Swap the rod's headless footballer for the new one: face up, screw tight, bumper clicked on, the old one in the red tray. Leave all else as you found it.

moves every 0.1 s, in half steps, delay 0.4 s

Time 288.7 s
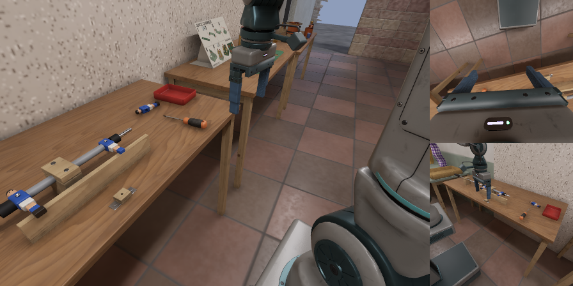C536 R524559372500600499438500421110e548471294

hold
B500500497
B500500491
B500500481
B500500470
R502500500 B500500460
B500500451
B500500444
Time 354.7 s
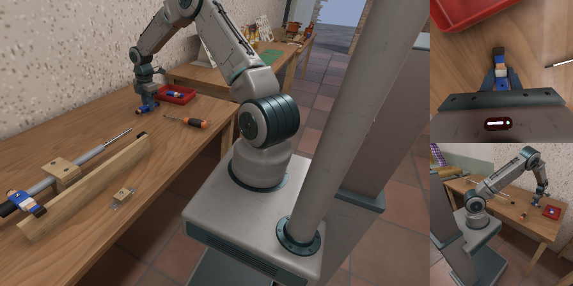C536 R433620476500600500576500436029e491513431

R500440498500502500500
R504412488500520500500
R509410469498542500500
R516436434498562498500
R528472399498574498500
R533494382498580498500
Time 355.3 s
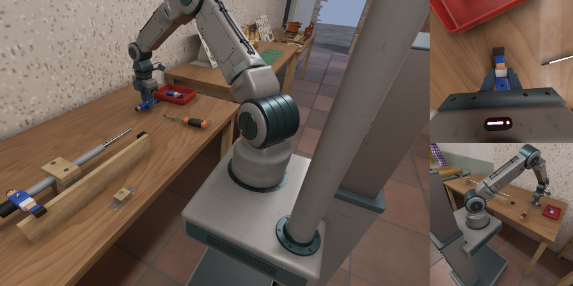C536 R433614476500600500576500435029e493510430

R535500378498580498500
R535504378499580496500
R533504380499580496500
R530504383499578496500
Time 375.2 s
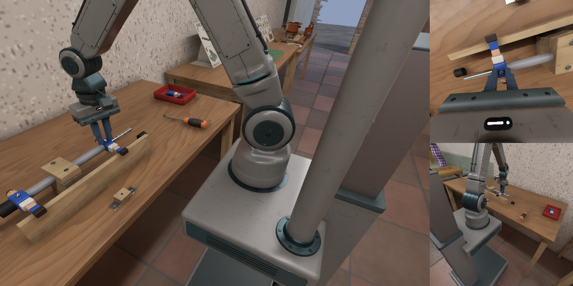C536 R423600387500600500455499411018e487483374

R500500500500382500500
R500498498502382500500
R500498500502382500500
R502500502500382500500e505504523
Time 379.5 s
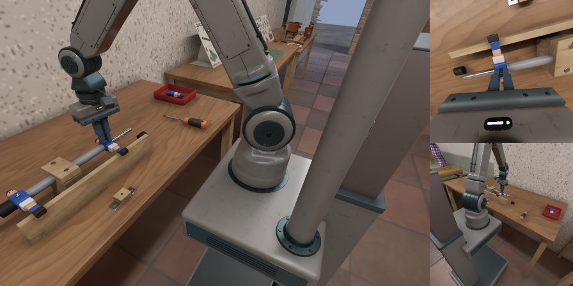C536 R423599387500600500433500426007e487483371

R500502502500618500500
R500502502502618500500
R500502502502618500500
R502502502500618500500
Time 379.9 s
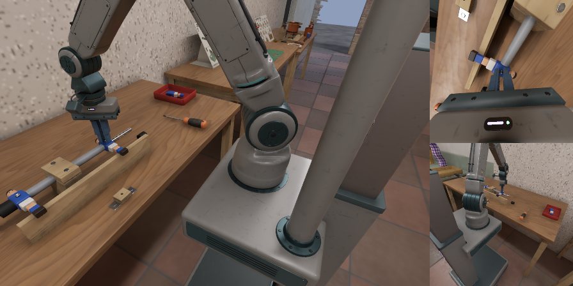C536 R423599387500600500400500501007e486484365

R502502502500618500500
R502502502500618500500
R502502502502610500500
R502502502502570500500
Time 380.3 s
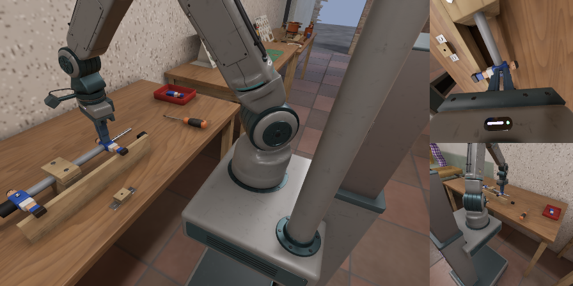C536 R423599387500600500435500576007e484485359

R502502500502528500500
hold
hold
R502502500500498500510
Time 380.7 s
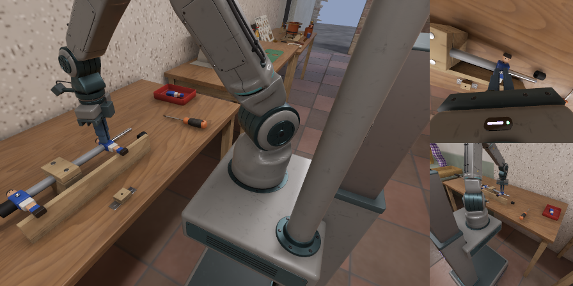C536 R423599387500600500511500599007e482487352

hold
hold
hold
R500500500500492500500
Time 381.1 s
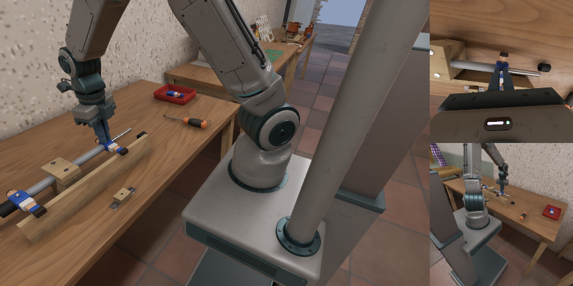C536 R423600387500600500524500597007e482487350

R500500500500454498500
R500500500500410498500
R500500502500386500500
R500498502500382500500
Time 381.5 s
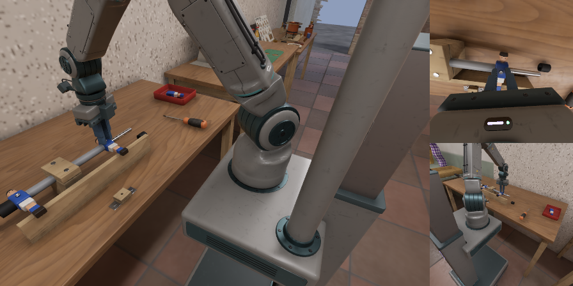C536 R423600387500600500523500597017e482487350

R500498500500382500500
R498500500500382500500
R500500500500382498500
R500500500500384498500
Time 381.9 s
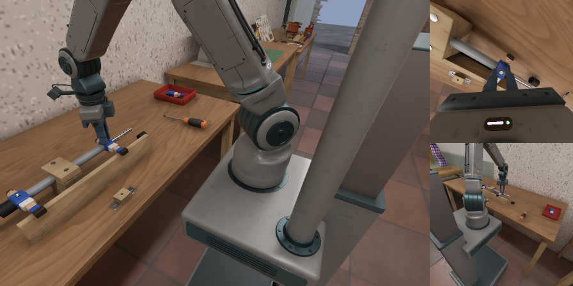C536 R423600387500600500471500596017e483486355

R500500500500384500500
R500500500500382500500
R502498500500382500500
R500500500500382500500
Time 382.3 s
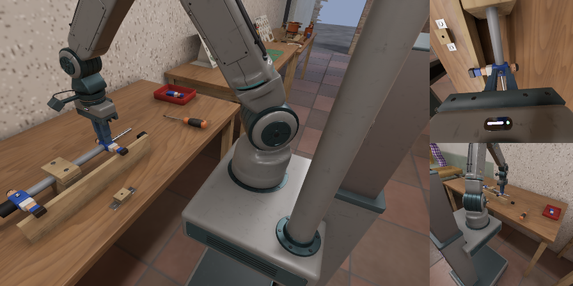C536 R423600387500600500409500542017e485484362

R500500500500382500500
R500500500500382498500
R500500500500382498500
R500500500500382500500
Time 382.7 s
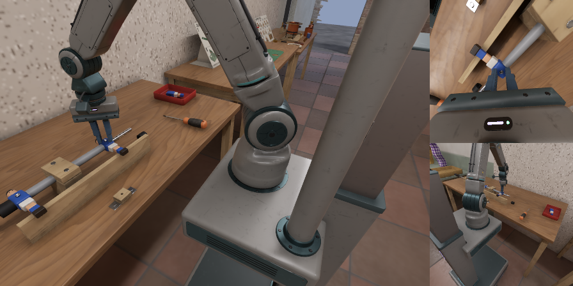C536 R423600387500600500408500460017e486483368

R500500500500382500500
R502500500500382500500
R500500500500384500500
R500500500500384502500
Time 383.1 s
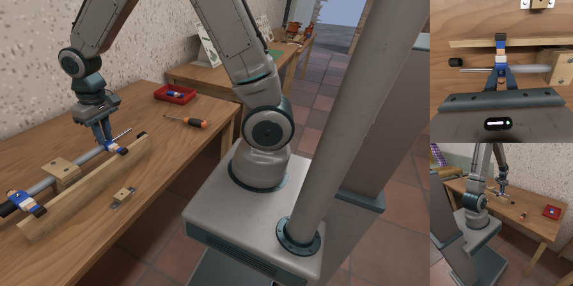C536 R423600387500600500469500405017e487483374

R500498500500382502500
R500498500500382500500
R500500500502382500500
R500500500502382502500
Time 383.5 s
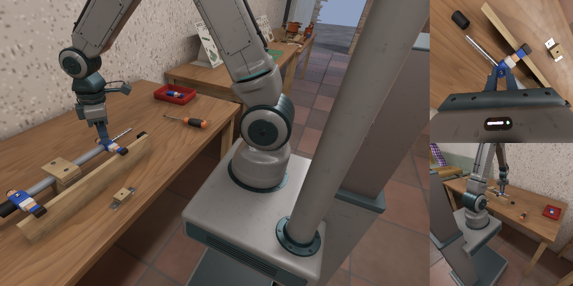C536 R423600388500600500550500414017e489484380

R502500500500382502500e504504527
R502500500500384500500
R500500500500382500500
R498500500500382502500
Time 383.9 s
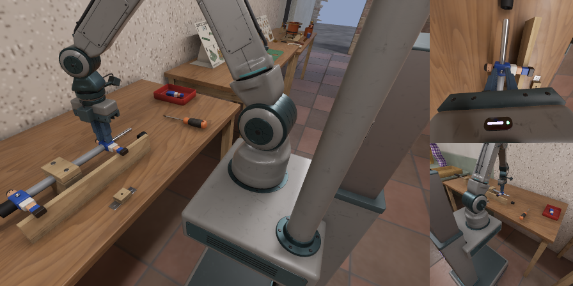C536 R423600388500600500598500480017e490485387

R500500500500382502500
R500500500502390502500
R500500500502430500500
R500498500500472500489
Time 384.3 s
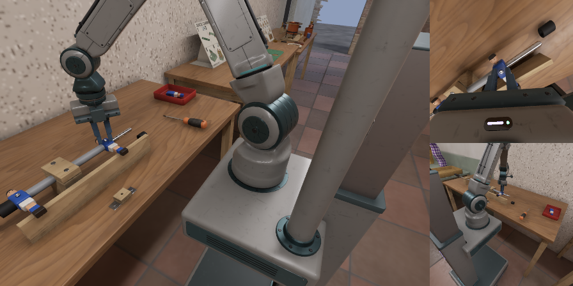C536 R423600388500600500580500560017e491486393

hold
hold
hold
hold
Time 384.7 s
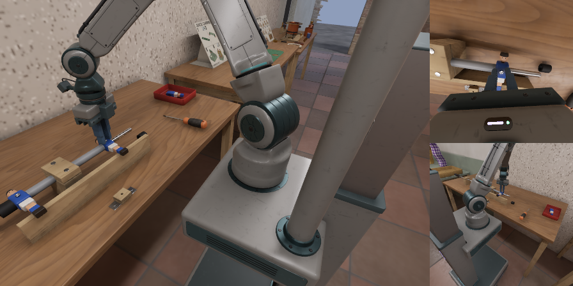C536 R423600388500600500521500598017e492488400

R500500500500500500497
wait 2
R500500500500548500500
R500500500498594500500
R500502500498616498500
R500502500498618498500
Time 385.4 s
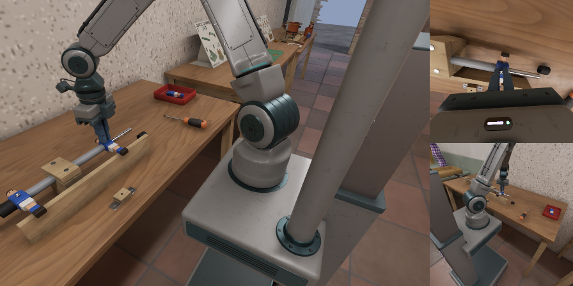C536 R423600388500600500518500598007e492488400

R500502500500618498500
R500502500500618500500
R500502500500618500500
R500502500500618498500
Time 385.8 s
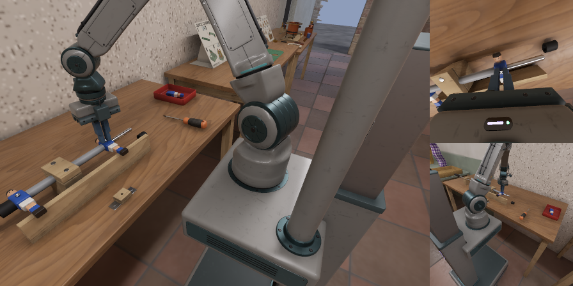C536 R423600388500600500573500569007e491486395

R500502500500618498500
R500502500500618500500
R500502500498618500500
R500502500498618500500
